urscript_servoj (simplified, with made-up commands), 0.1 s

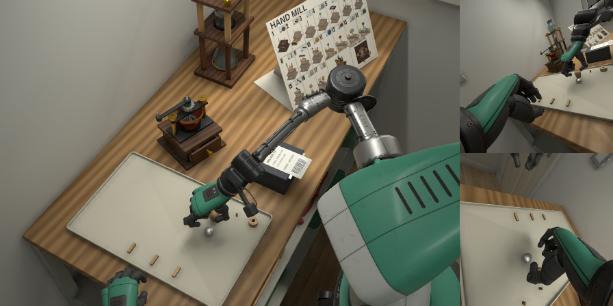R joints 126 65 -113 128 72 -53 42, 483 -145 900, 1 -1 -100, 88 47 1, 22, tips 16 21 107, 17 73 108, 7 43 74, -10 40 66, -21 39 60. L joints 67 48 -43 94 115 -57 -35, 564 85 968, 1 -55 -83, -41 76 -51, 16, tips 15 -32 124, 21 -62 125, 4 -62 125, -13 -63 122, -28 -65 109. Torso joints 174. Base. Camera 256 473 2004, 16 -61 -78, -97 -25 -1
right: servoj([2.1980, 1.1398, -1.9796, 2.2401, 1.2525, -0.9221, 0.7331])
right: rq_move(197)
right: set_thumb([0.016, 0.021, 0.107])
right: set_index([0.017, 0.073, 0.108])
right: set_middle([0.007, 0.043, 0.074])
right: set_ring([-0.010, 0.040, 0.066])
right: set_little([-0.021, 0.039, 0.060])
left: servoj([1.1622, 0.8360, -0.7541, 1.6441, 2.0005, -0.9962, -0.6097])
left: rq_move(213)
left: set_thumb([0.015, -0.032, 0.124])
left: set_index([0.021, -0.062, 0.125])
left: set_middle([0.004, -0.062, 0.125])
left: set_ring([-0.013, -0.063, 0.122])
left: set_little([-0.028, -0.065, 0.109])
set_torso([0.174])
set_base([0.000, 0.000, 0.0000])

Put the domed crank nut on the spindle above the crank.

right: servoj([2.2018, 1.1343, -2.0049, 2.2388, 1.2359, -0.9053, 0.7449])
right: rq_move(196)
right: set_index([0.017, 0.072, 0.108])
right: set_ring([-0.010, 0.040, 0.065])
left: servoj([1.1602, 0.8353, -0.7545, 1.6428, 2.0006, -0.9958, -0.6118])
left: set_thumb([0.015, -0.031, 0.124])
left: set_middle([0.004, -0.063, 0.125])
left: set_little([-0.028, -0.064, 0.109])
set_base([0.000, 0.000, 0.0001])
